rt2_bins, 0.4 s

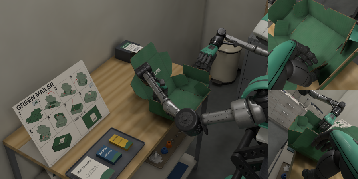R 455 -248 896, 2 48 -88, 4 88 48, 60, tips 15 10 124, 21 84 125, 4 84 125, -12 85 122, -27 86 110. L 537 121 882, -5 17 -98, 28 95 15, 16, tips 16 -33 123, 21 -63 125, 4 -65 125, -12 -65 122, -28 -67 109. Base. Camera -69 1288 1954, 43 -67 -60, -85 -53 -1

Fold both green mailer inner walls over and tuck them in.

0 128 128 128 128 128 128 95 128 128 128 128 128 128 128 128 128 128 128 128 128 128 128 125 128 123 128 128 128 255 130 110 122 127 137 124 128 132 126 128 128 128 128 128 128 128 128 128
